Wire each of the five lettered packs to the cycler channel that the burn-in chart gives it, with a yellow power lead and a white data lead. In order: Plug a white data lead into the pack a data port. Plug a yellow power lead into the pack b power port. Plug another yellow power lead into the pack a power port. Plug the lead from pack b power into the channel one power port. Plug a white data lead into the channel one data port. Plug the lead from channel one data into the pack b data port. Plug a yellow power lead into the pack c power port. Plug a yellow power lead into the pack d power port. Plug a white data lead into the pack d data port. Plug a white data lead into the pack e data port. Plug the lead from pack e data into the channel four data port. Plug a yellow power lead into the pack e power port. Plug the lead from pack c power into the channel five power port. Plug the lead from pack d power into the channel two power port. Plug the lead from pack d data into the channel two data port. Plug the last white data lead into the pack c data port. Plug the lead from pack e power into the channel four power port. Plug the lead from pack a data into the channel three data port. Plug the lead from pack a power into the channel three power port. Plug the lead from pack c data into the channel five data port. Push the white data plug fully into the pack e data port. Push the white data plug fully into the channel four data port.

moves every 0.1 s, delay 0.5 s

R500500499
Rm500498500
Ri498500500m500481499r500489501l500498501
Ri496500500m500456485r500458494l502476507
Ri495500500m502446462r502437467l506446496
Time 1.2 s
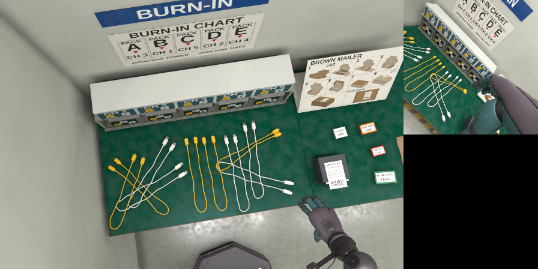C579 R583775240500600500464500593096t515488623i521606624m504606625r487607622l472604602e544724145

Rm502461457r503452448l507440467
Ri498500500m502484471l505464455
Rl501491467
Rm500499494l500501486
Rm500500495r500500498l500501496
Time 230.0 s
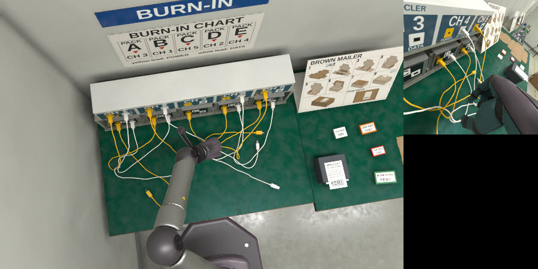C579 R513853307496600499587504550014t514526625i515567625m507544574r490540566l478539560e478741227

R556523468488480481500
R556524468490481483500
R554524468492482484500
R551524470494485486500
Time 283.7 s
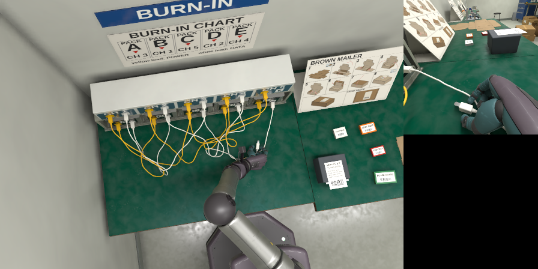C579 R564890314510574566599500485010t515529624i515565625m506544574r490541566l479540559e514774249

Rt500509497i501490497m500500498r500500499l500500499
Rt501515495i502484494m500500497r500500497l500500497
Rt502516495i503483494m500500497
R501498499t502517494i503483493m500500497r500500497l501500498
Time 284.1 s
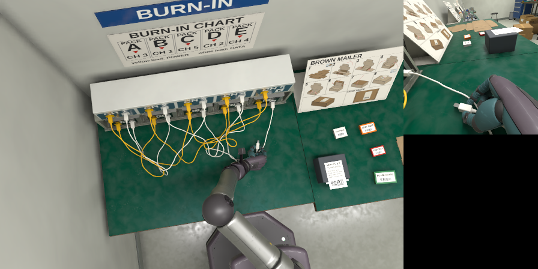C579 R563890314511573568599500483003t515534625i515561626m506544574r490541566l479540559e513775248

R503490499t502518494i503482493m500500497r500500497l501501498
R505480499m500500497l500500498
R509467499500499506500m500500497r500500497l500500498
R513458500500498513500e518452487
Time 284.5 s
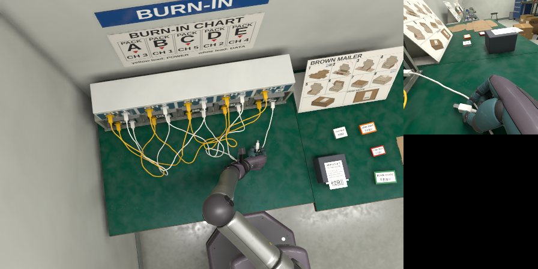C579 R563890314511573568599500483002t515535624i516558626m506544572r490541564l479540557e513775248

R520452504500496522500m500500497r500501497l500501498e528443486
R524452507500494528500
R525461507499495528500m500500497r499501498l500501498e514468486
R522472505498496524500e493495488
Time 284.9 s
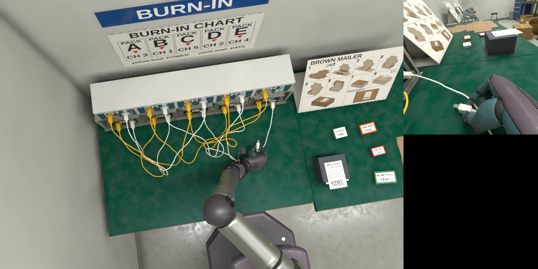C579 R564886314511573568599501484001t515535624i516558625m506544568r490540560l479540554e515769247

R517478507499496521500e494503496
R517477510500495522500m500501499r500502499e515493508
R521472514500494527500e543479518
R525470517500493532500e559476524
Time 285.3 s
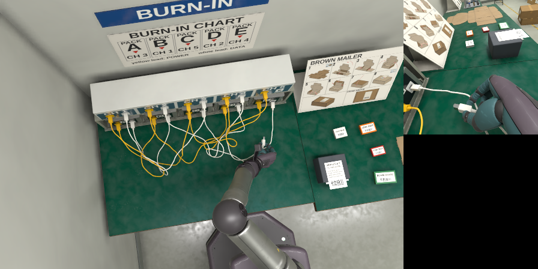C579 R570869316487572568596527489001t515535624i516558625m506544565r491541557l479541552e523752242

R524470521499493534500e566484528
R521474526499493535500e565496531
R517478533499493535500e563508534
R514482539499493535500e562520537
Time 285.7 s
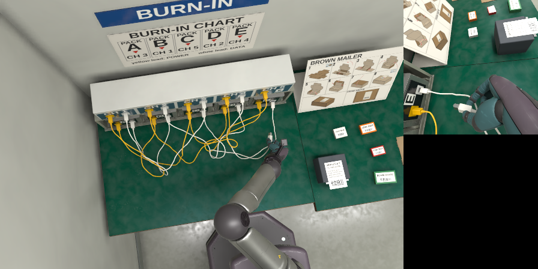C579 R575861319465567566585552493002t515535624i516558625m507545563r490543556l478541551e527749243

R511484544499492535500e562529537
R509489547500493534500e560537535
R506496547500494530500e555544532
R502502544500495524500
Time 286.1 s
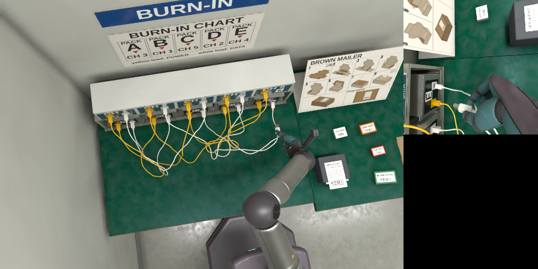C579 R582850327436546561557582498002t515535624i516558625m507545563r490543556l478541551e549746254

R499505537500497516500
R498505526500498509500
R498503514
hold
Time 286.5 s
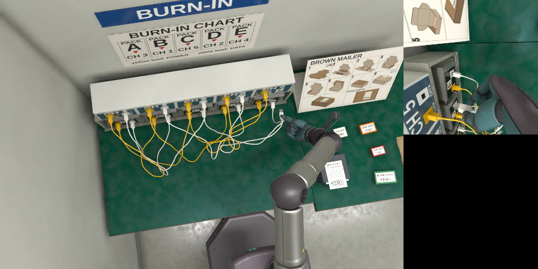C579 R585844343418516555519598500002t515535624i516558625m507545563r490543556l478541551e569758266

hold
hold
hold
hold
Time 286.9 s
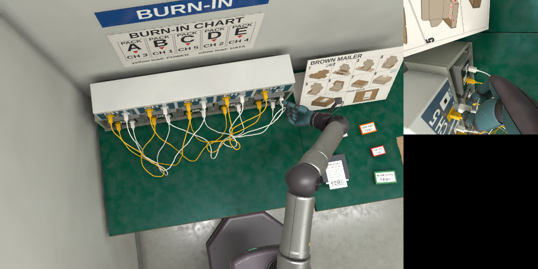C579 R585845355414501551501600500002t514535624i516558625m507545563r490543556l478541551e578768271

hold
hold
hold
hold
